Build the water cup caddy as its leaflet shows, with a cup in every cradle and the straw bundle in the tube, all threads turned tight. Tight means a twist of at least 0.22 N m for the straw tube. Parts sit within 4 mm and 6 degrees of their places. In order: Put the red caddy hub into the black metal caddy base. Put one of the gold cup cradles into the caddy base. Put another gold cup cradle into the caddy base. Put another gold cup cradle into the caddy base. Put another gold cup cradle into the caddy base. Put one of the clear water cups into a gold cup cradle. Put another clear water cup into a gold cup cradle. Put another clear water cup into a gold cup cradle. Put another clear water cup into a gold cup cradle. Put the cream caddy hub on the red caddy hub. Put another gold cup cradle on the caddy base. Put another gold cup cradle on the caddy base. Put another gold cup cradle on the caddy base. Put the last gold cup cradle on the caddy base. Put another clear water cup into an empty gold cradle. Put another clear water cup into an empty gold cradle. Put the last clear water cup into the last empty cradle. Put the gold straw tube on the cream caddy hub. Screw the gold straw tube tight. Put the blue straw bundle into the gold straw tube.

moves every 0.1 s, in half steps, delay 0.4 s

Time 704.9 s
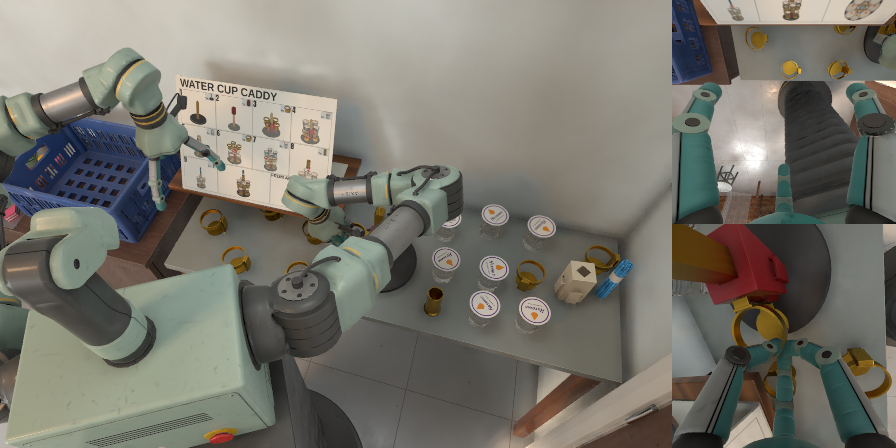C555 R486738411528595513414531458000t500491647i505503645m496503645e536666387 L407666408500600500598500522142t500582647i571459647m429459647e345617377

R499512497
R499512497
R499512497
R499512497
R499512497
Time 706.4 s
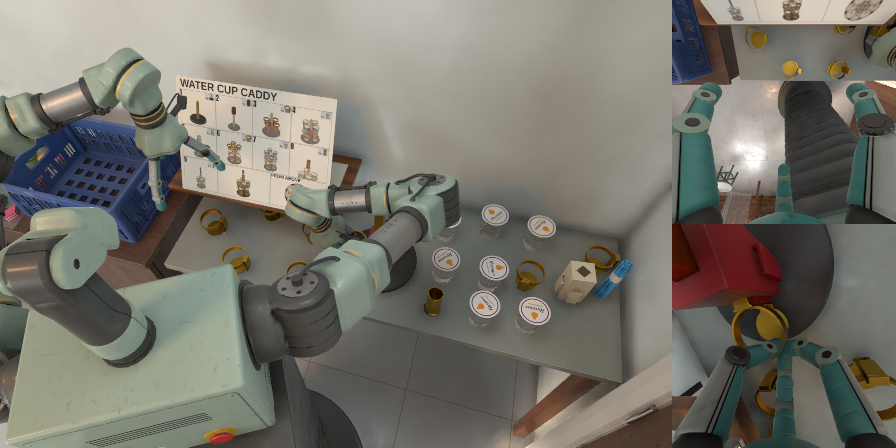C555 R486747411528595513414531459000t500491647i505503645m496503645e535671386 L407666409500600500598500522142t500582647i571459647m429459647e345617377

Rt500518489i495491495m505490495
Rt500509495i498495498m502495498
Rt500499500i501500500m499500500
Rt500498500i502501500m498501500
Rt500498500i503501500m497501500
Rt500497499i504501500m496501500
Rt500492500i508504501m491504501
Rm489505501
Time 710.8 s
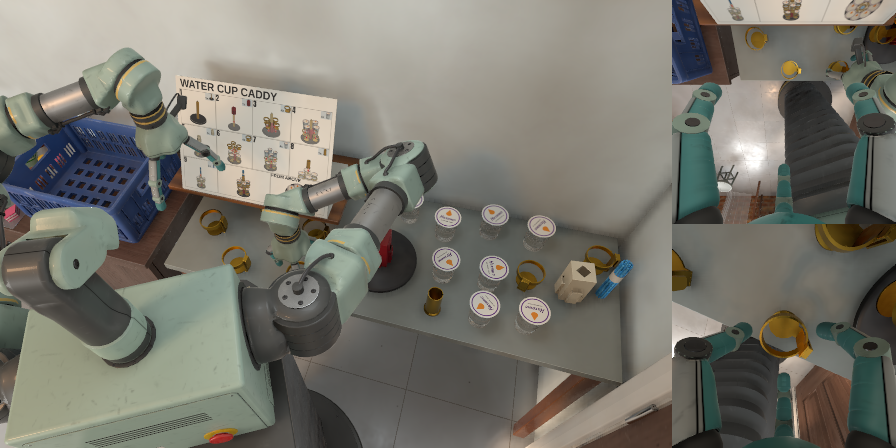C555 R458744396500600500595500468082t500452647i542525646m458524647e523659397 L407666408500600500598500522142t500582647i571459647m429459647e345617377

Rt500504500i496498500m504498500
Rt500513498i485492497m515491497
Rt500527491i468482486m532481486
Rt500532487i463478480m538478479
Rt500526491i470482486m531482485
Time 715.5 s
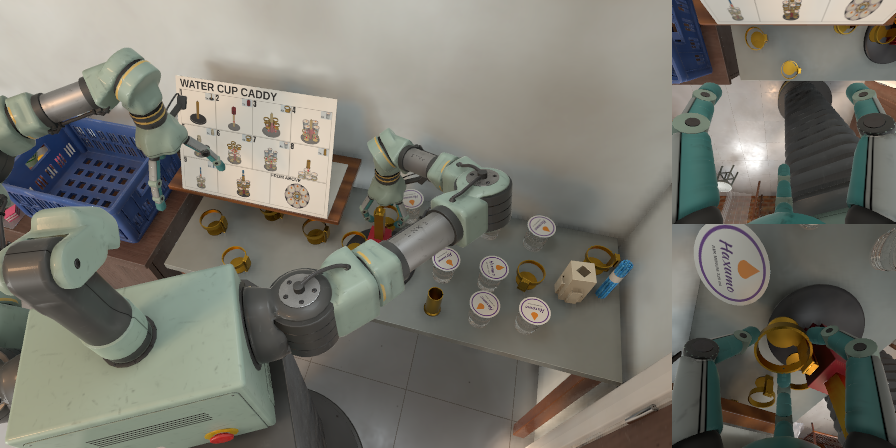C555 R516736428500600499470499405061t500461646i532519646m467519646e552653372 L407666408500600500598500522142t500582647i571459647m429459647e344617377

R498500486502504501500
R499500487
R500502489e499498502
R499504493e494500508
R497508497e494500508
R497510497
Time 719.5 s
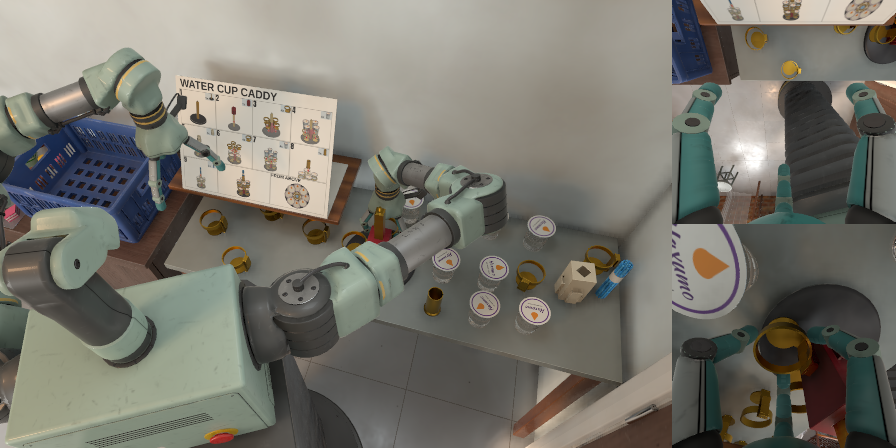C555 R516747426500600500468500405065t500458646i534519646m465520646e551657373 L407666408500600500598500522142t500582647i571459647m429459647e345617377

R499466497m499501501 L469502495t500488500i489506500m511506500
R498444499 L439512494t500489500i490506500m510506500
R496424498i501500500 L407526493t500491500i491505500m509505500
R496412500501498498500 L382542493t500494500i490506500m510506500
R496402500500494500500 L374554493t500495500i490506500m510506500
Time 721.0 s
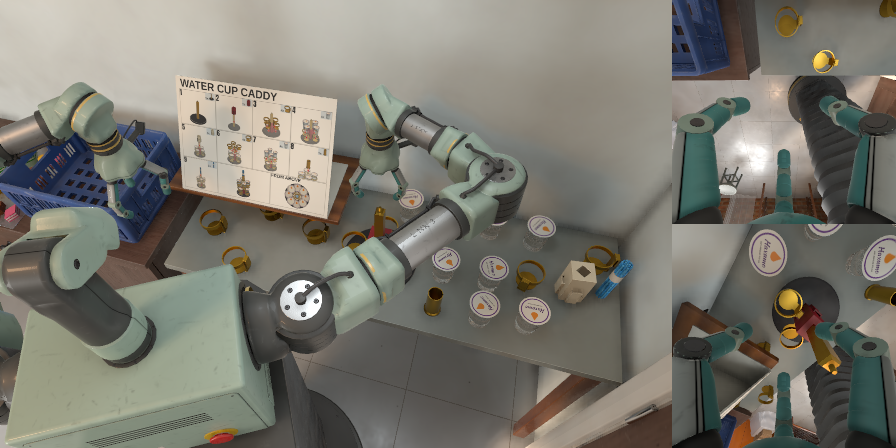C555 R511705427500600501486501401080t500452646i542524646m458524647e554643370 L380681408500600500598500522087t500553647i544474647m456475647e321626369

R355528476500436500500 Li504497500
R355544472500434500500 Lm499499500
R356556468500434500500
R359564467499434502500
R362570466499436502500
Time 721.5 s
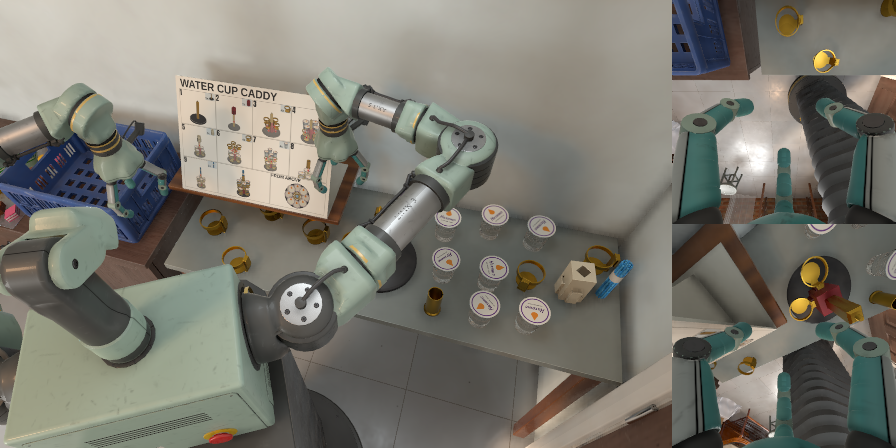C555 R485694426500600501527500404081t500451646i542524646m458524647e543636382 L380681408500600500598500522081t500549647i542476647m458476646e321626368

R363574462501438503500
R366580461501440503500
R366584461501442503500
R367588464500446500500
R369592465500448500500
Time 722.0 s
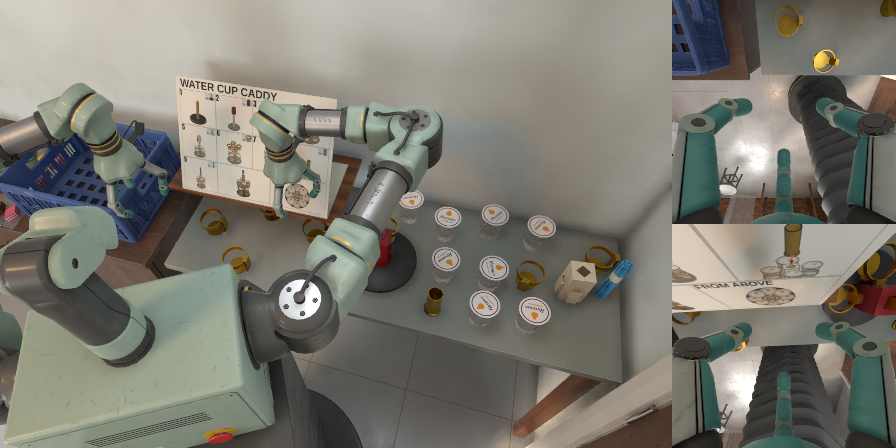C555 R456706420500600500567500426081t500451646i542524646m458524647e525640397 L380681408500600500598500522082t500549646i542476647m458475646e321626369

R375598466502450501500
R386602466501454503500
R409596472501462503500
R438582481501472503500
R466560489502482501500
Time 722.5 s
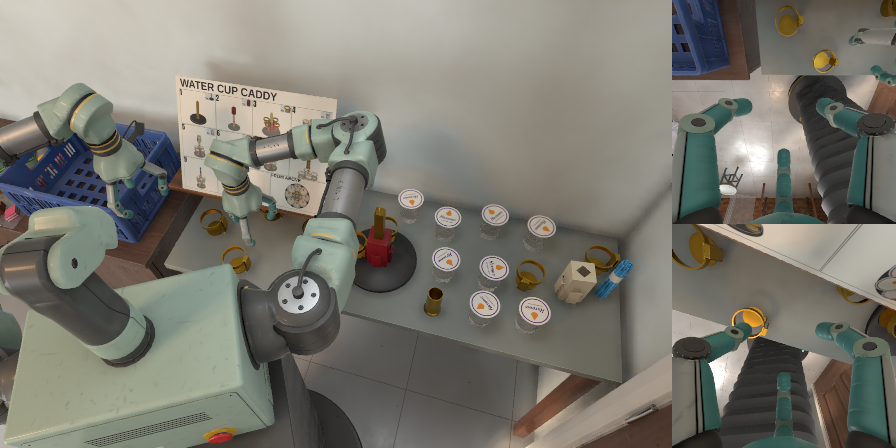C555 R432722414500600500589500454081t500451646i542524646m458524647e500650408 L379681408500600500598500522082t500549646i542476647m458475646e321626369

R485534493502490501500
hold
hold
hold
hold
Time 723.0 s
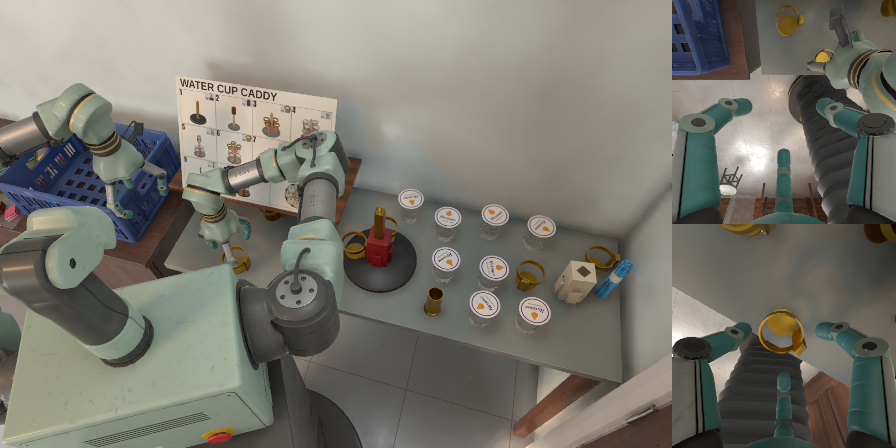C555 R414741410500600500598500478081t500451646i542524646m458524647e482661409 L379681408500600500598500522082t500549646i542476647m458475646e321626368

hold
hold
R503496497 L502496496
hold
hold
R503498499 L502496496
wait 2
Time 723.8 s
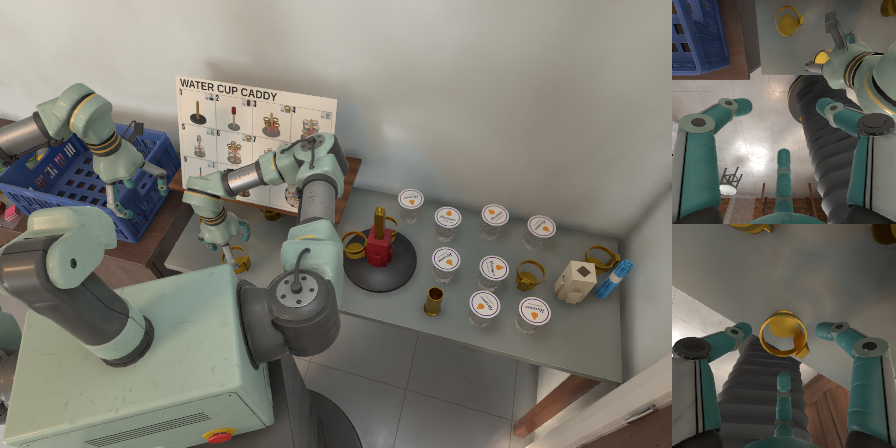C555 R414743410500600501598501480081t500451646i542524646m458524647e481663409 L379681408500600500598500522082t500549646i542476647m458475646e321626368

R501506498
R499516497498498499500
R499530497
R499538497t500504500i496498500m504498500
R499538497t500508500i494497500m506497500
R500530500t500509499i488493498m512493498
R501518498t500502500i498499500m502499500
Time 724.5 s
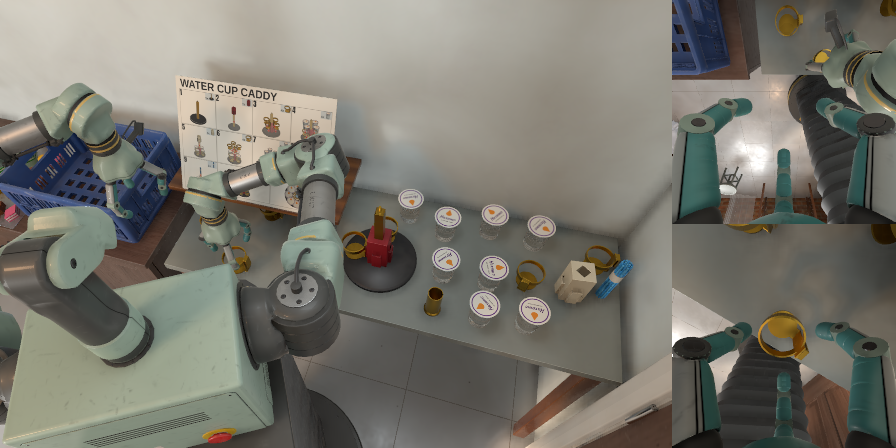C555 R414744410500600501598500480081t500451646i542524646m458524647e481663409 L379681408500600500598500522082t500549646i542476647m458475646e321626368

Rt500502500i499499500m501499500
Rt500515497i484491496m517490496
Rt500529491i467481485m534481485
Rt500533487i461477478m540477478
Rt500527490i467481484m533481483
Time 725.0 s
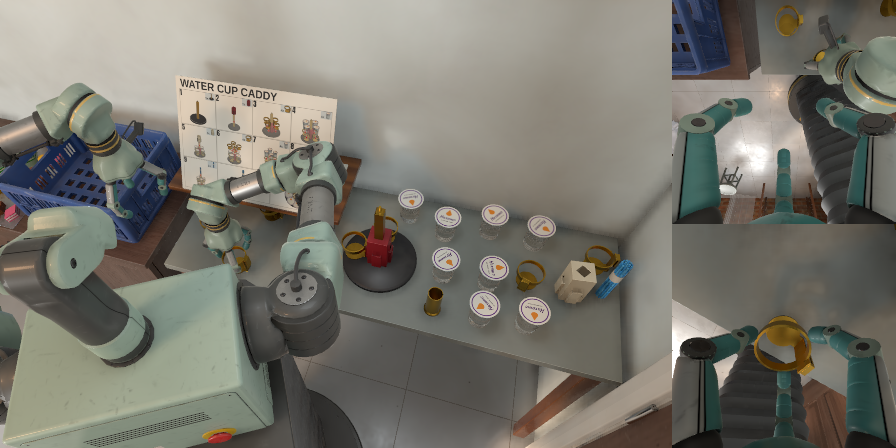C555 R414750410500600500598500481064t500459646i534520646m466520646e480668408 L379681408500600500598500522082t500549646i542476647m458475646e321626368

Rt500521493i473485489m526484489
Rt500516495i478488492m521487492
Rt500513496i482490494m518489494
Rt500511497i484491495m516491495
R501486498500502500500t500511498i486492496m515492496
R503466497500504500500i485492496
R515438496500514500500t500512497m515492495
R536410492500526500500
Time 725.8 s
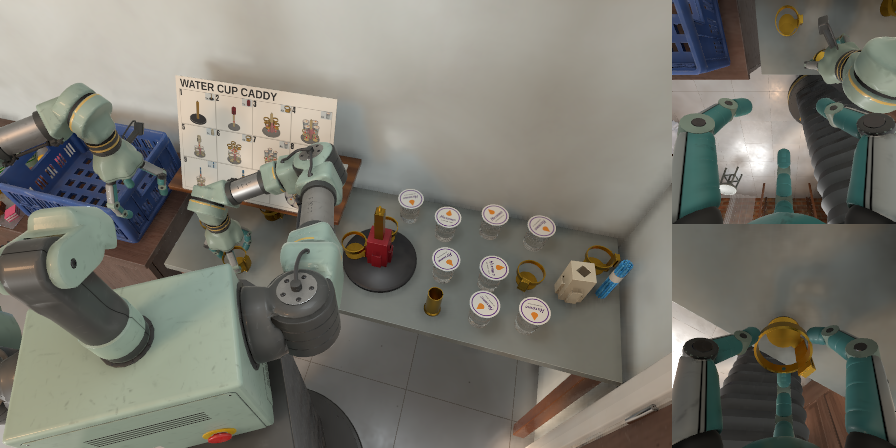C555 R414751410500600500598500481060t500461646i533519646m467519646e480668408 L379681408500600500598500522082t500549646i542476647m458475646e321626368

R564394489500538500500
R590390486500548500500
R607396482500556500500
R619404479498560499500
R624412477498562499500
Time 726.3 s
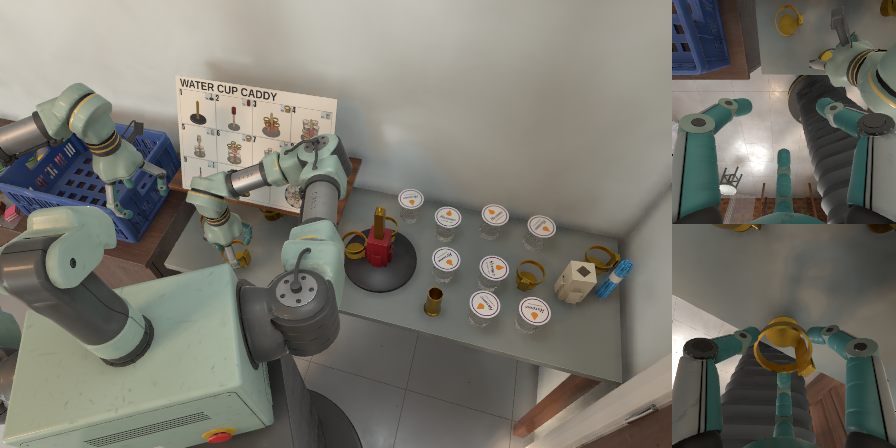C555 R415744410500600500597500475060t500461646i533519646m467519646e483663409 L379681408500600500598500522082t500549646i542476647m458475646e321626368

R627418476498566499500
R627422476499568497500
R627428476499570497500
R625432475499572497500
R626434473500572500500
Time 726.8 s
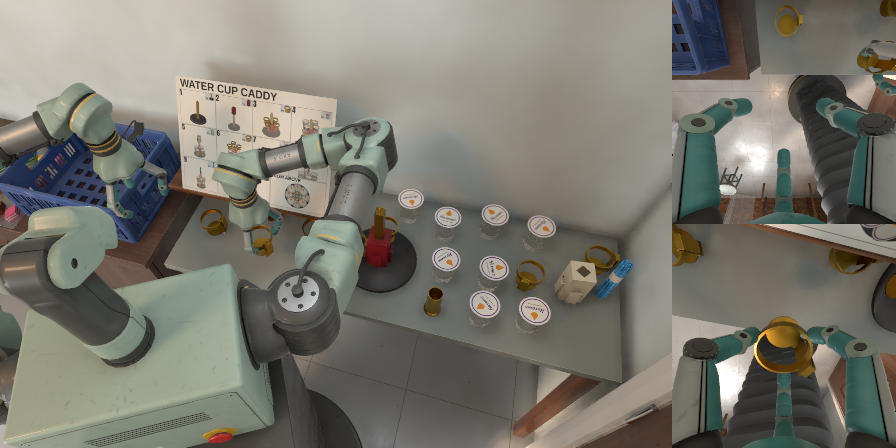C555 R439722406499600500578501437060t500461646i533519646m467519646e506652406 L380681408500600500598500522082t500549646i542476647m458475646e321626368

R624436473500574500500
R625440471498576499500
R623444470499580497500
R621446469499582497500
R620450468499584497500
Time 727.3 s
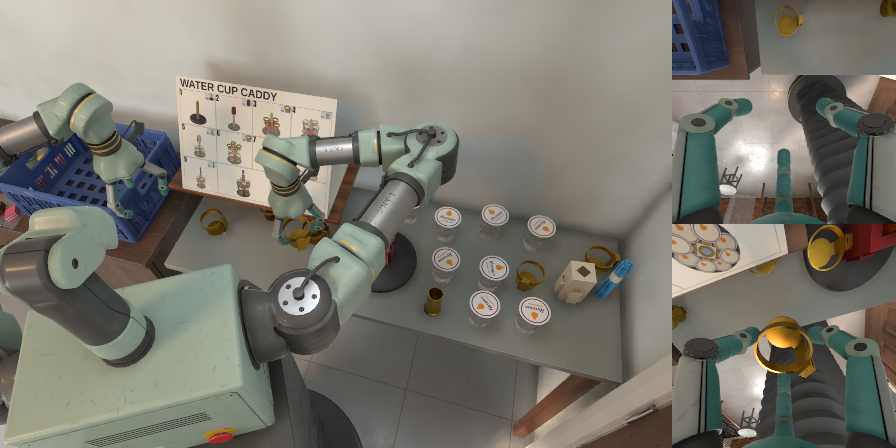C555 R464708401499600500538501408060t500461646i533519646m467519646e532646393 L380681408500600500598500522082t500549646i542476647m458475646e321626368

R619456470500586500500
R619468470500588500500
R619480475500590500500
R616498480498590499500
R611520487498592499500
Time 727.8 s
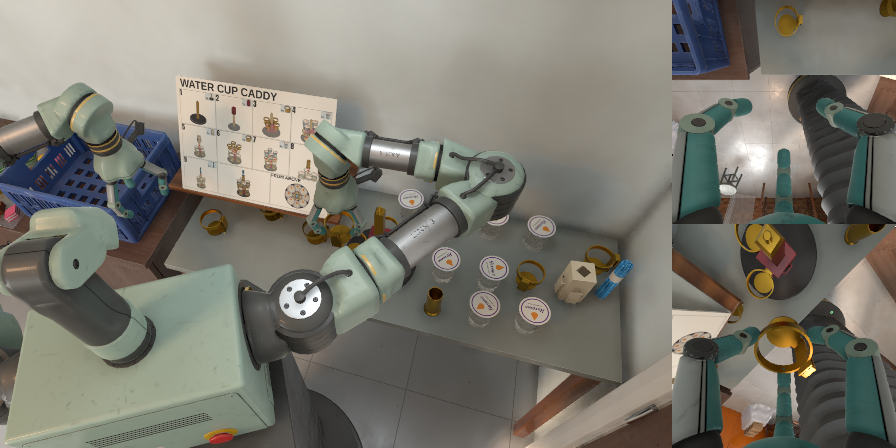C555 R490697396500600500483500402060t500461646i533519646m467519646e553643371 L380681408500600500598500522082t500549646i542476647m458475646e321626368

R602542498499588497500
R593562507499586497500
R580576516501578498500
R568586524501572498500
R557596530501568498500
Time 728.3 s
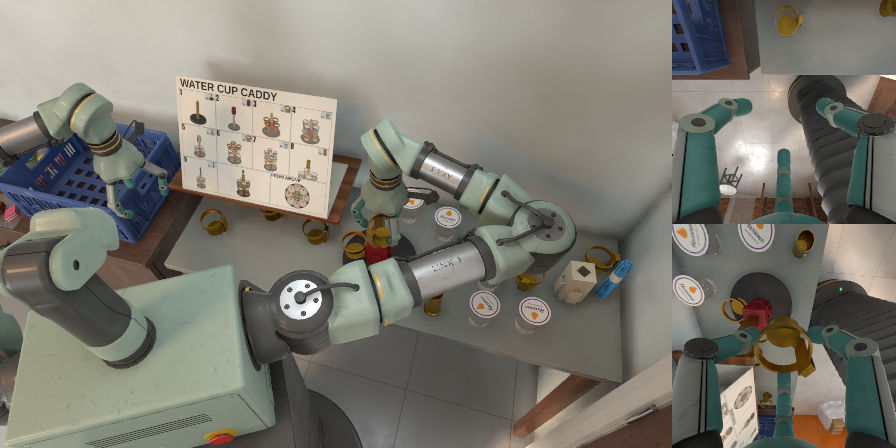C555 R511696392499600500432499427060t500461646i533519646m467519646e565644347 L380681408500600500598500522082t500549646i542476647m458475646e321626368

R546606534501566498500
R531610538501562498500
R513610539501558498500
R493598534503548499500
R477576527502536501500
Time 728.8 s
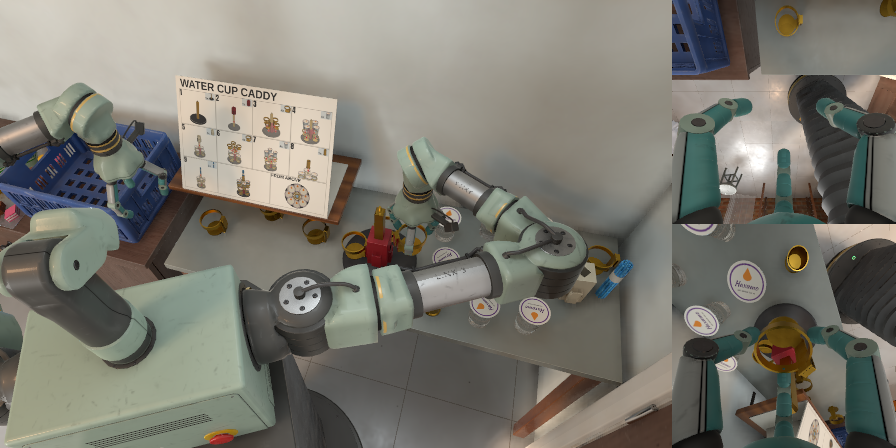C555 R529714396500600500402500478060t500461646i533519646m467519646e568646338 L380681408500600500598500522082t500549646i542476647m458475646e321626368

R473548516502524501500
R479522508
hold
hold
hold
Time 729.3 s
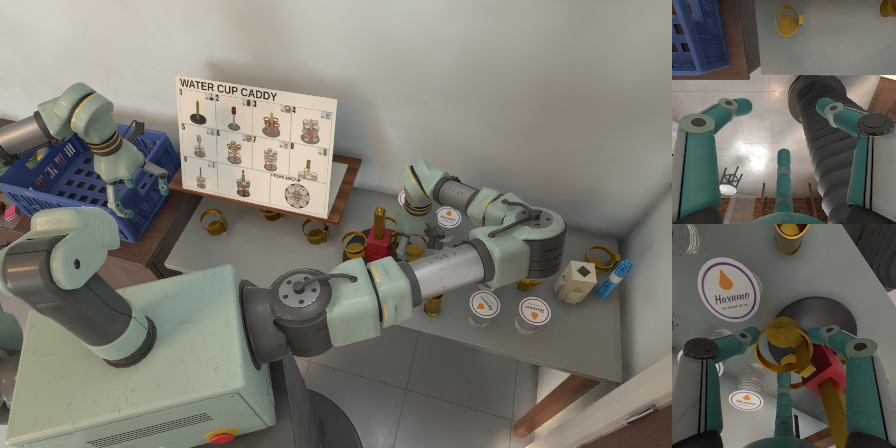C555 R530734404500600500401500513060t500461646i533519646m467519646e565648347 L380681408500600500598500522082t500549646i542476647m458475646e321626368

hold
hold
hold
R496496498
hold
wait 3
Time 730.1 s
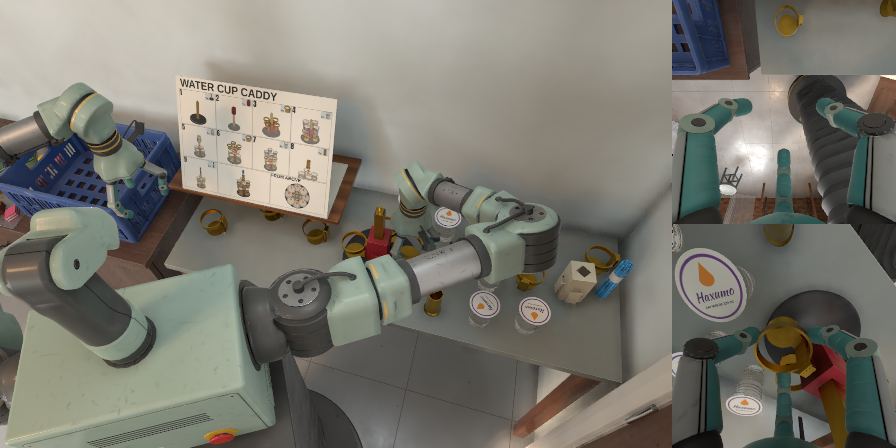C555 R528736405500600500401500517060t500461646i533519646m467519646e564649350 L380681408500600500598500522082t500549646i542476647m458475646e321626368

R494498499
R489498500
R487500501501502498500
R489502500
R494504499
R496506498
R499508497
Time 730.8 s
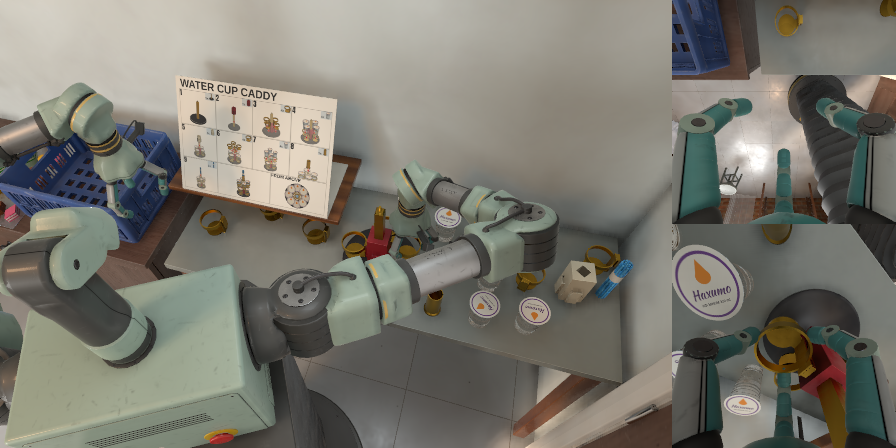C555 R527736405500600500401500517060t500461646i533519646m467519646e564650351 L380681408500600500598500522082t500549646i542476647m458475646e321626368

R499510497
R499512497
R499512497
R499512497
R499512497
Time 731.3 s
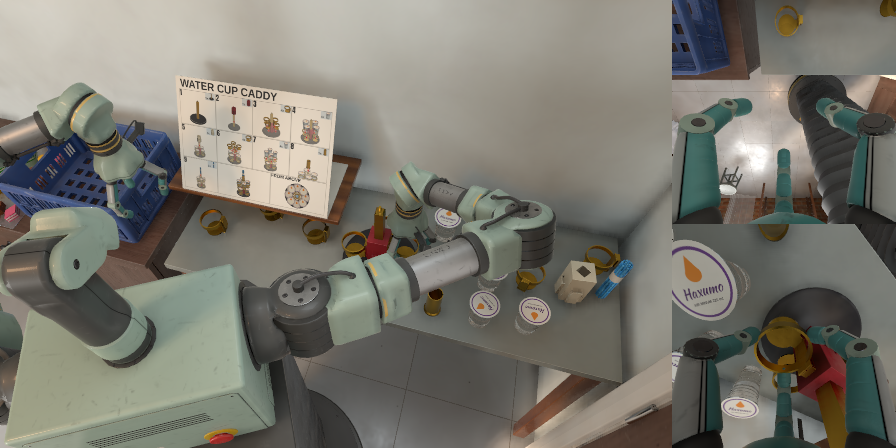C555 R526738405500600500402500517060t500461646i533519646m467519646e563650352 L380681408500600500598500522082t500549646i542476647m458475646e321626368

R497512497
R497512497
R497512497
R498510499
R499510497
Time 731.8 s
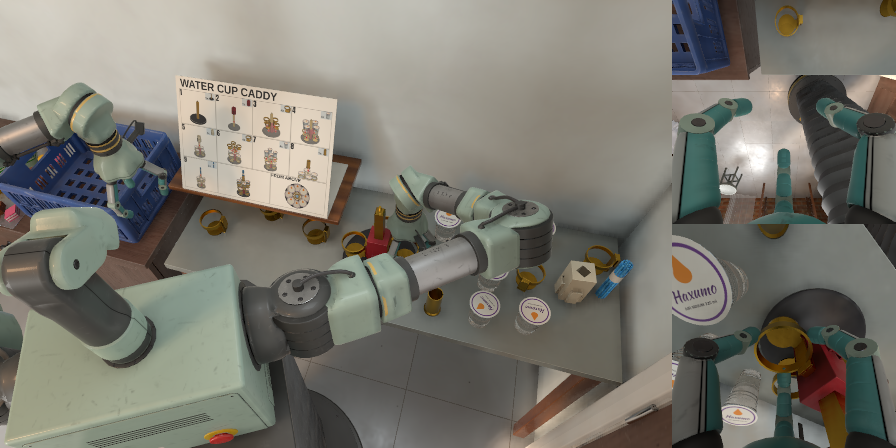C555 R526741405500600500402500517060t500461646i533519646m467519646e563651353 L380681408500600500598500522082t500549646i542476647m458475646e321626368

R499512497
R499512497
R499512497
R499512497
R499508497
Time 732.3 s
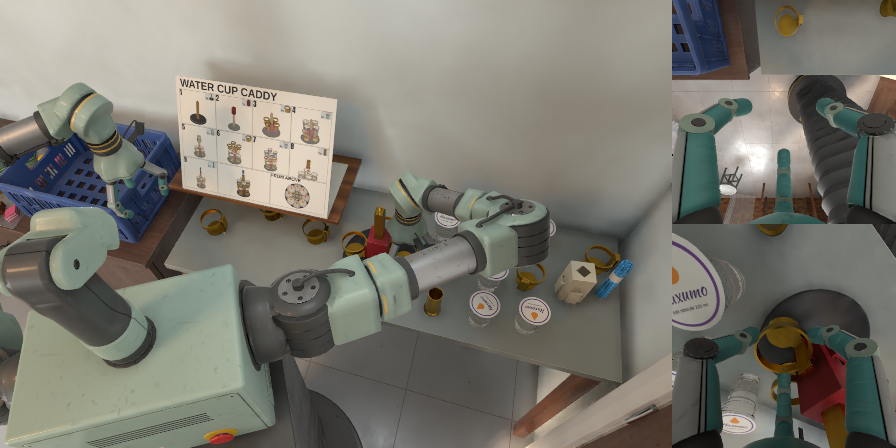C555 R526744405500600500402500517060t500461646i533519646m467519646e562652354 L380681408500600500598500522082t500549646i542476647m458475646e321626368

hold
hold
Ri483492495m515491496
hold
hold
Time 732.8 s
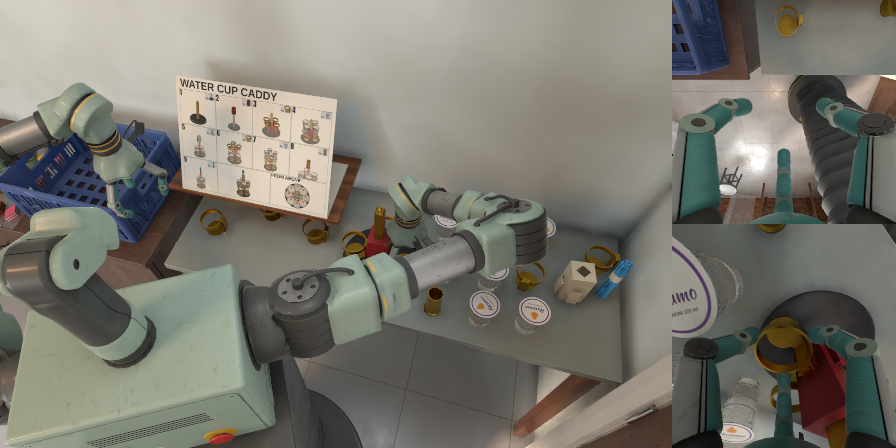C555 R526747405500600500402500517060t500461646i533519646m467519646e562653355 L380681408500600500598500522082t500549646i542476647m458475646e321626368

R499496497
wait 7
Rt500509498i488494497m511494497
Rt500502499i497498499m503498499
Rt500499500i501500500m499500500
Rt500498500i502501500m498501500
Rt500497500i502502500m497502500
Rt500496500i503502500m497502500
hold
Ri503502500m498501500
R497492497
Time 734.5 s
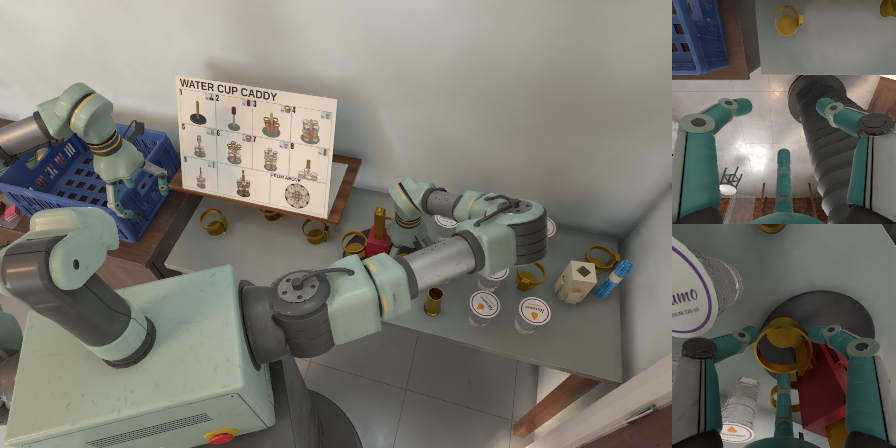C555 R526747405500600500402500517064t500459646i534520646m465520646e562653355 L380681408500600500598500522082t500549646i542476647m458475646e321626368

R497476497i502501501
R498456499m499501501
R499434497
R499418497
R497406497
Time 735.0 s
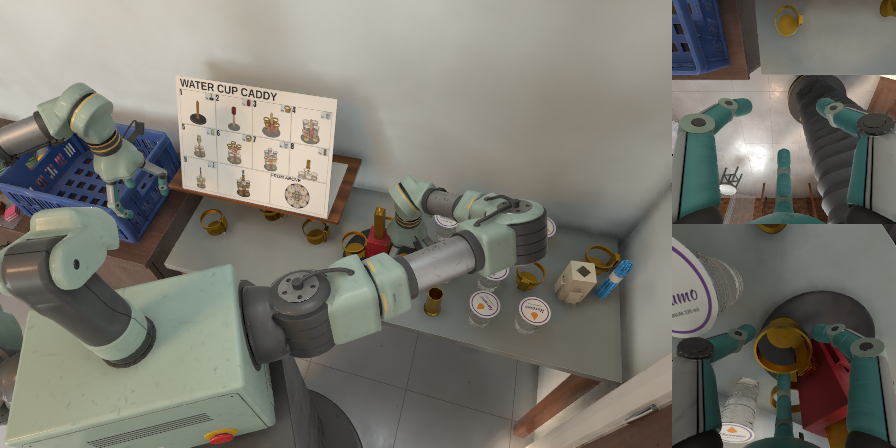C555 R526747405500600500402500517072t500456646i538522646m462522646e562653355 L380681408500600500598500522082t500549646i542476647m458475646e321626368

R497396497
R493380497
R491362496498498499500t500495501i503502500m496502500
R484348497498496499500
R477340496498492499500
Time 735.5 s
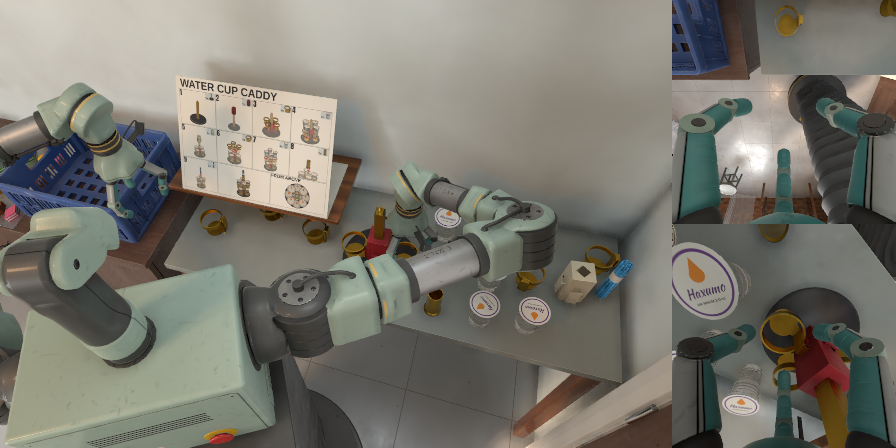C555 R526735405500600501402500518074t500456646i539523647m461523647e564650351 L380681408500600500598500522082t500549646i542476647m458475646e321626368

R464340497500486500500t500499500
R447344496500478500500
R423364496499470502500
R398388498498462499500e458466589
R374422498498452499500
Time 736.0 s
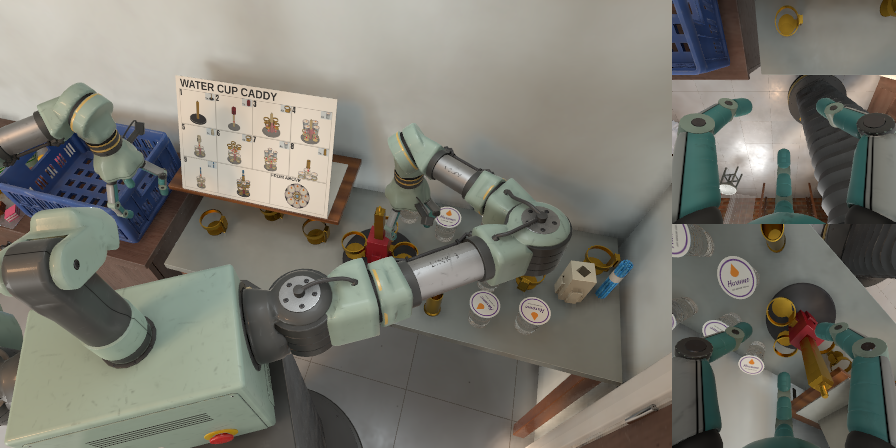C555 R524708405501600500401501516081t500451647i541524647m458524647e565646347 L380681408500600500598500522082t500549646i542476647m458475646e321626368

R358450499498446499500
R348478497498444499500
R344498495498444499500
R342514495499444502500
R342526495499446502500
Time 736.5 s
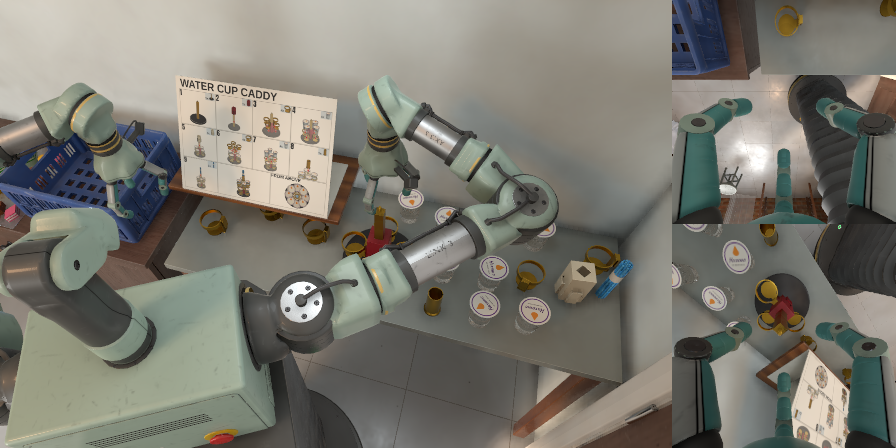C555 R511684405500600500400500498082t500451647i542524647m457525647e560641360 L380681408500600500598500522082t500549646i542476647m458475646e321626368

R340536494499448502500
R342544495499452502500
R353558495499458502500
R371570494501466503500
R408572494501476503500
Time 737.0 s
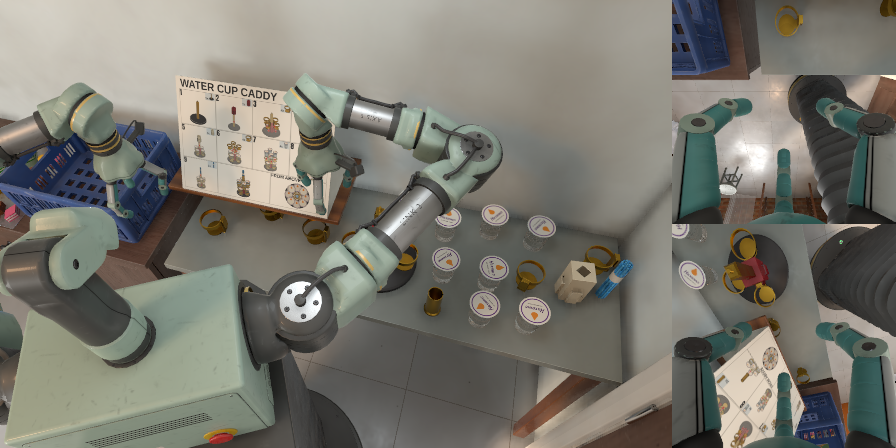C555 R481681405501600500408501460082t500451647i542524647m457525647e542637384 L380681408500600500598500522082t500549646i542476647m458475646e321626368

R445562495502486501500
R476540496
hold
hold
R499500497
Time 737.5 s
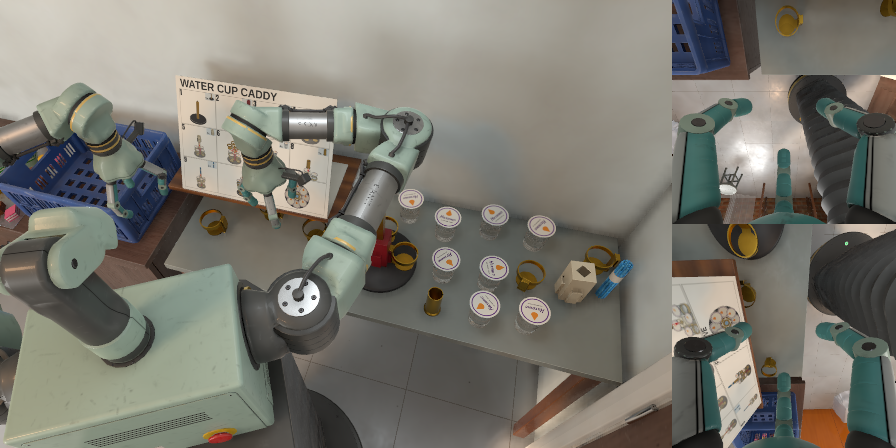C555 R450694405501600499426500433082t500451647i542524647m457525647e519643401 L379681408500600500598500522082t500549646i542476647m458475646e321626368

hold
hold
R499486497500498500500
R500466496500496500500
R502434490500490500500
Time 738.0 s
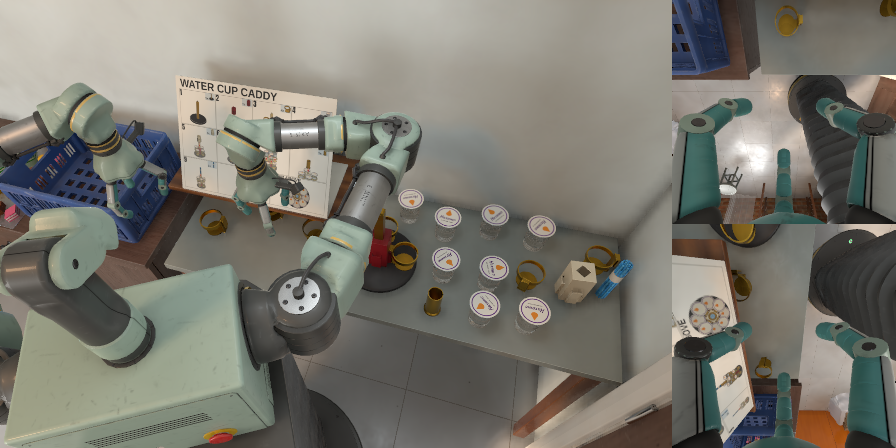C555 R447699405501600500428501431082t500451647i542524647m457525647e516647402 L380681408500600500598500522082t500549646i542476647m458475646e321626368

R503402484500480500500
R505380469499466502500
R511372452499452502500
R514378436499444502500
R517390429500438500500
R515414432500444500500
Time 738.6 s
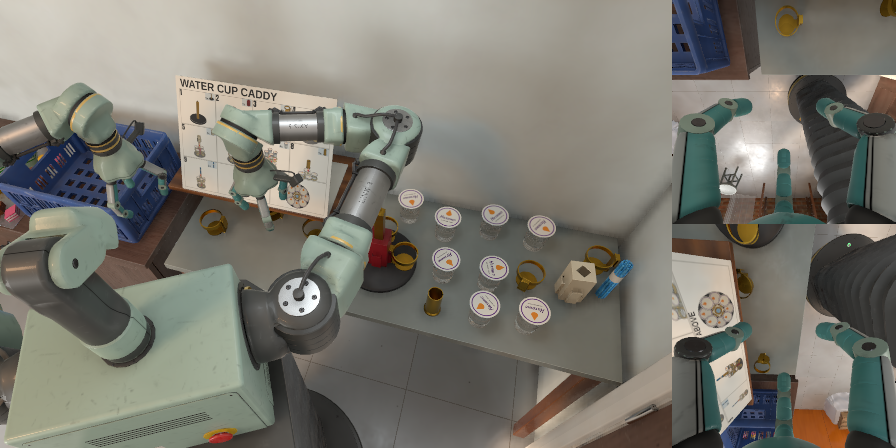C555 R447693405501600500430501429082t500451647i542524647m457525647e516641402 L380681408500600500598500522082t500549646i542476647m458475646e321626368

R513438442498454499500
R509464460498470499500
hold
R502492490
hold
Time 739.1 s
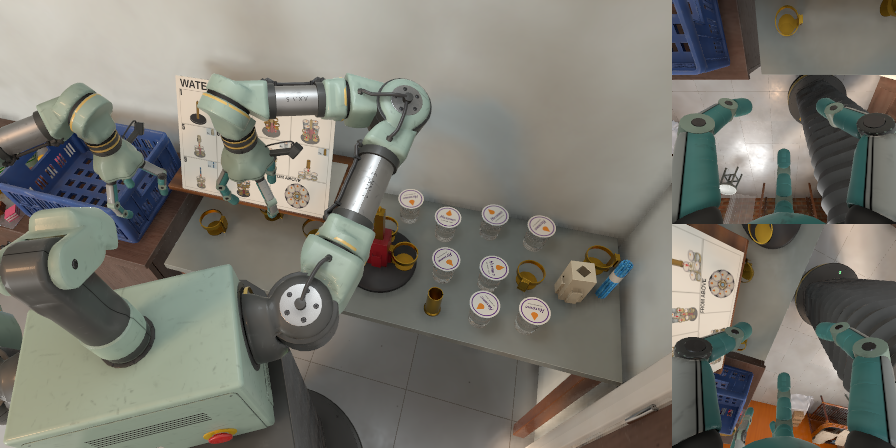C555 R449668393500600500462500408082t500451647i542524647m457524647e517625399 L380681408500600500598500522082t500549646i542476647m458475646e321626368

hold
hold
hold
hold
R500498496
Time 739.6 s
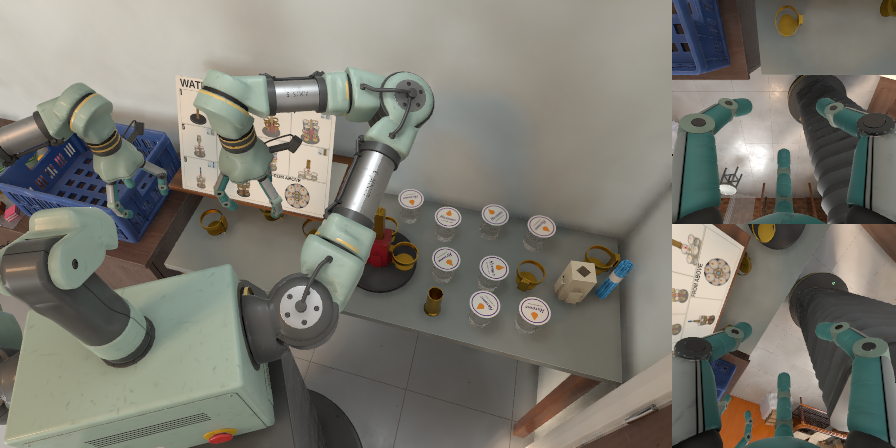C555 R451664389500600499474500403082t500451647i542524647m457524647e517622398 L380681408500600500598500522082t500549646i542476647m458475646e321626368

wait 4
L502500496501500498500
L508504497500498496500
L515512496499496493500e499508502
L521518496499492488500e502514505
L528522495498490486500e502516505
L536528492497486481500e500520504
L545532492495484476500e498524504
L553534489493480473500e497526503
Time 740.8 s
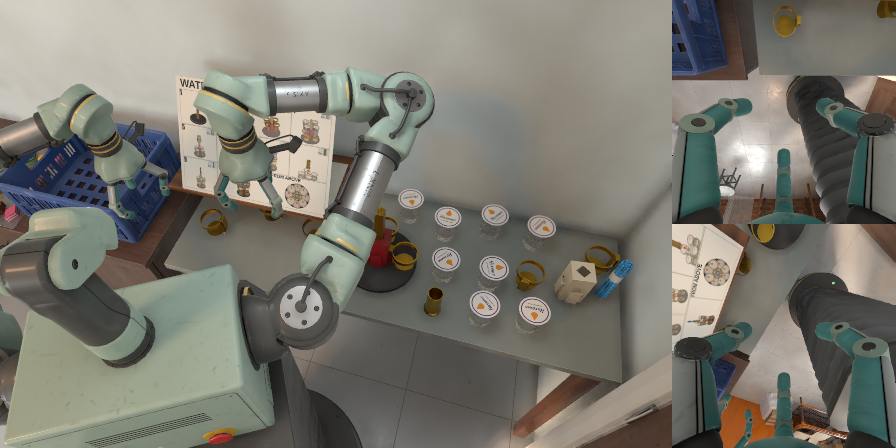C555 R451664388500600499474500403082t500451647i542524647m457524647e517622398 L381682408502600500597498523082t500549646i542476647m458475646e321627369

L561536486491476467500e499534506
L569536483488472464500e499538506
L577536480485468460500e499542506
L582532478480462458500e495542502
L587528478475458454500e498546504
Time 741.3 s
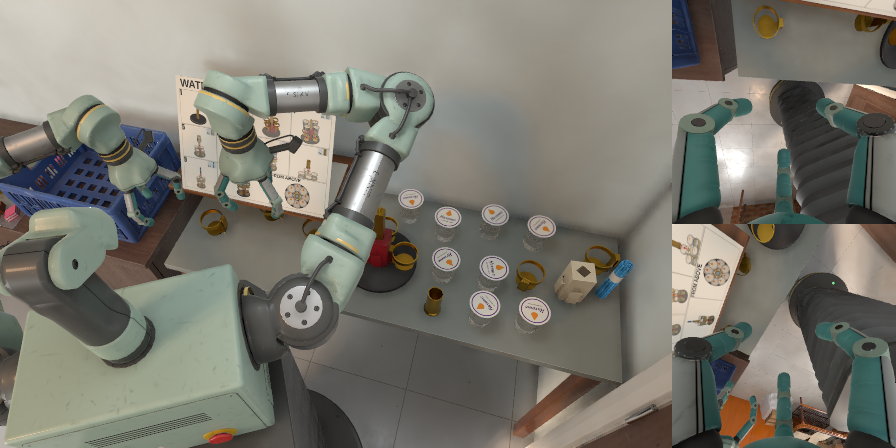C555 R451664388500600499474499403082t500451647i542524647m457524647e517622398 L388687407513599498594488531082t500549646i542476647m458475646e321630369

L589522477469452451500e496544500
L591516478464448449500e497552501
L590508479458442446500e497552501
L588502485450438445500e498554499
L583496491444436444500e495558496
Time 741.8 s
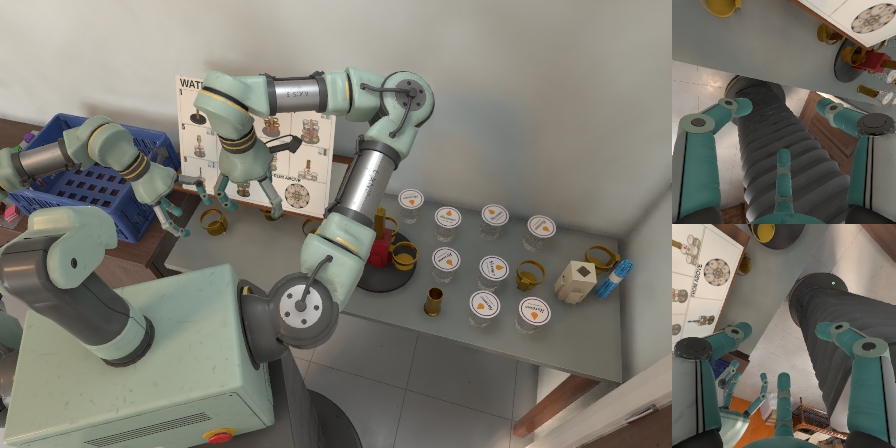C555 R451664388500600500474500403082t500451647i542524647m457524647e517622398 L405695403542591493577469555082t500549646i542476647m458475646e321638370

L577492500439432446500e499556497
L567490506434430446500e500558496
L556490517430428446500e499560493
L544492524427428447500e498562490
L531498534425428448500e497564488
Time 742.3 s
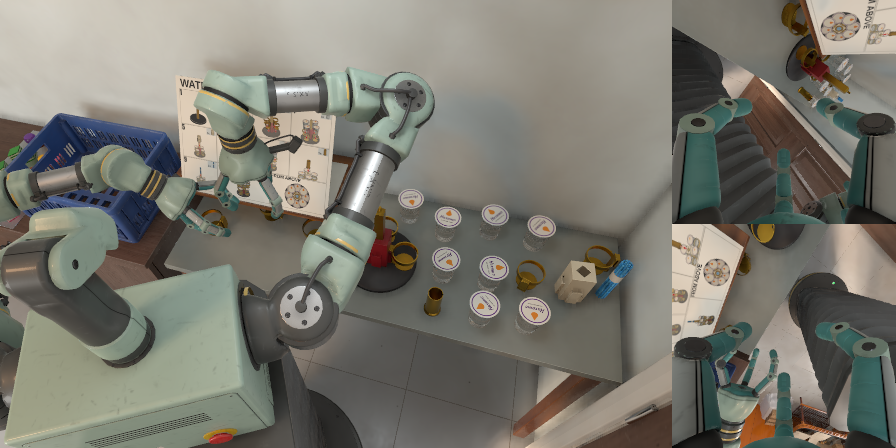C555 R451664388500600499474499403082t500451647i542524647m457524647e517622398 L424697400574567492536470588082t500549646i542476647m458475646e320647370

L518506539422428449500e502560490
L504514544422428449500
L492522547423430452500
R499498497 L481532546426432456500
L471542544429434459500e502552486
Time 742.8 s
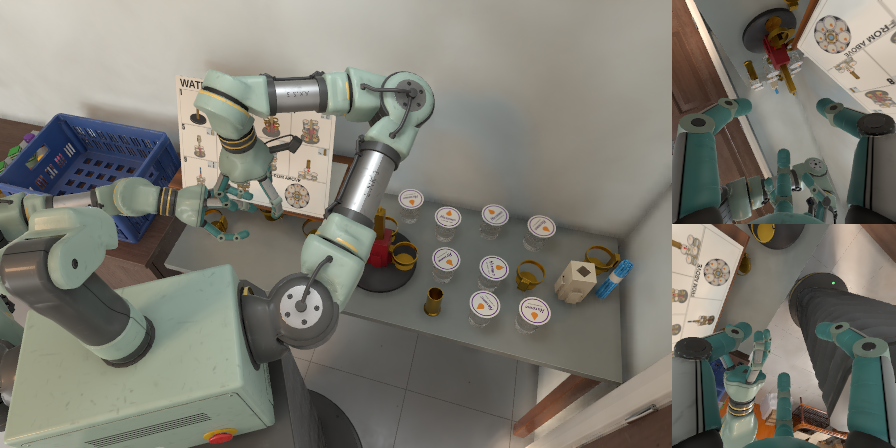C555 R451664388500600499474500403082t500451647i542524647m457524647e517622398 L436695404593536509485515598082t500549646i542476647m458475646e320658369

L465550539432434461500e502546486
L458556534438438463500e502542486
L455560528442440467500e502542486
L451562522448444470500e502538486
L452562514451448473500e502536486
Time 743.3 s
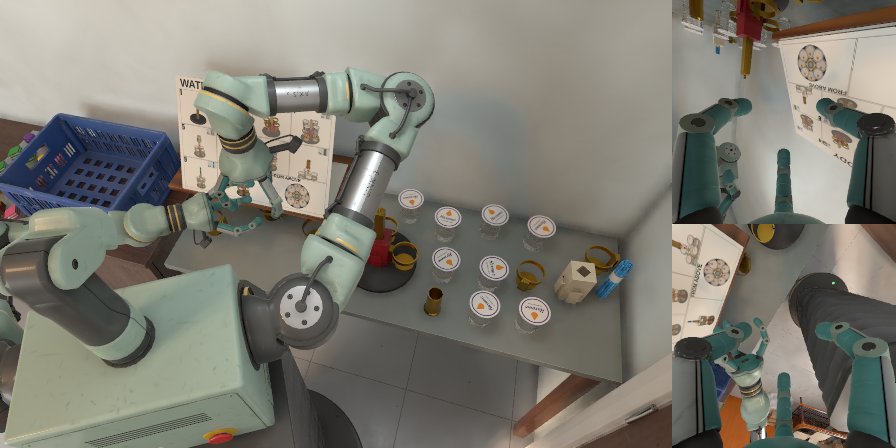C555 R451664388500600499474500403082t500451647i542524647m457524647e517622398 L435699414589519540459569559082t500549646i542476647m458475646e319668366

L452558509458452477500e503530488
L455556502463456479500e503528488
L457552498468460483500e502524490
L462544496473466486500e501520492
L468538494478472490500e502516495
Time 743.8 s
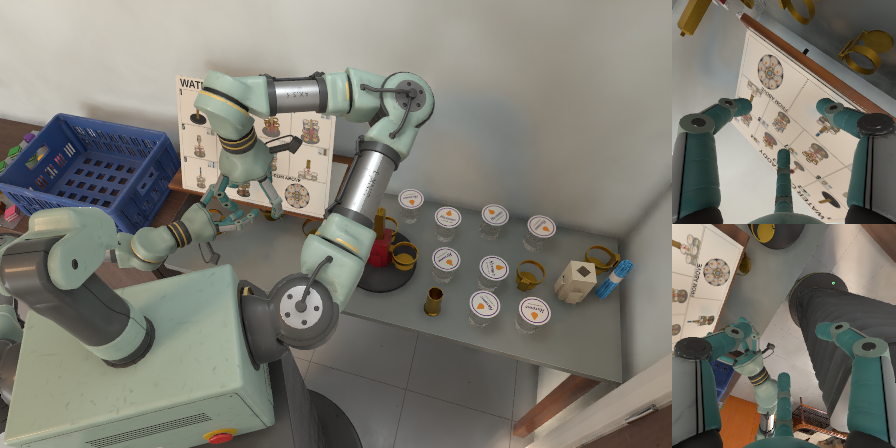C555 R451664388500600499474499403082t500451647i542524647m457524647e517622398 L426712421572522566464593508082t500549646i542476647m458475646e320676363

L474530495482478492500e502510496
L481522494487484494500e502508496
L488512497493490497500e503504499
Le503504499
hold
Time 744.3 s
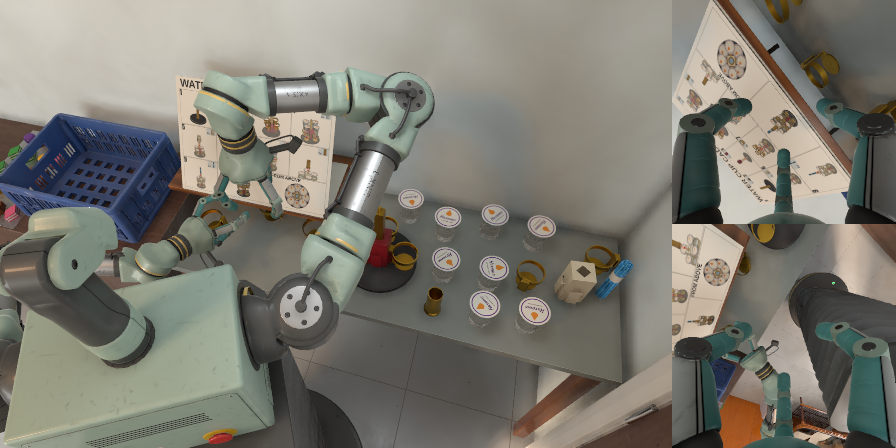C555 R451664388500600499474500403082t500451647i542524647m457524647e517622398 L417723422556531577477595478082t500549646i542476647m458475646e320681361

L499498497
hold
hold
hold
L501518498t500496500i496502500m504502500
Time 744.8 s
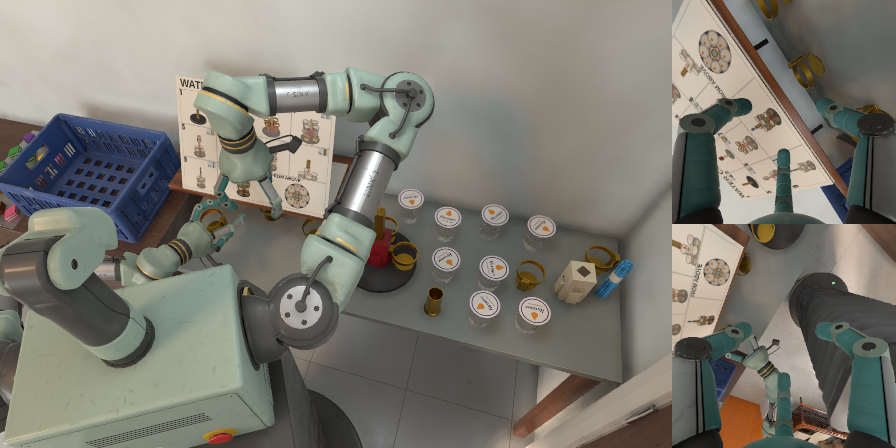C555 R451664388500600499474500403082t500451647i542524647m457524647e517622398 L414726422551534579481594471082t500549646i542476647m458475646e320683360

L505542504t500488500i490506500m510506500e515528496
L516578523t500488500i490506500m510506500e538548499
L530602546501498498500t500488500i490506500m510506500e563560506
L548606570t500488500i489506500m510506500
L558594585t500488500i489506500m510506500
L555566582t500496500i496502500m504503500
R500498496 L544542568t500491497i488507496m512507496
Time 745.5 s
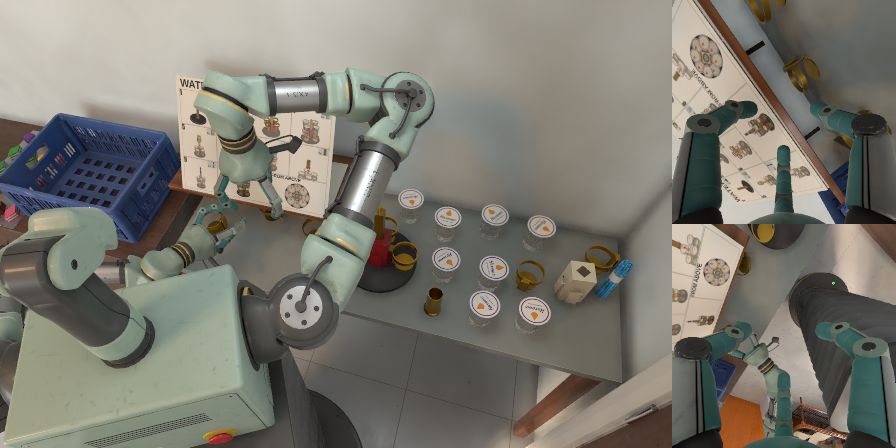C555 R451664388500600499474500403082t500451647i542524647m457524647e517622398 L415730422551534579481594471068t500542647i537479647m463478647e322686360

L525520542t500497500i497502500m503502500
L511508518t500492497i490506496m510506496
Lt500482492i478513487m521512488
Lt500497500i496503499m504502499
Lt500507504i509495505m492495505
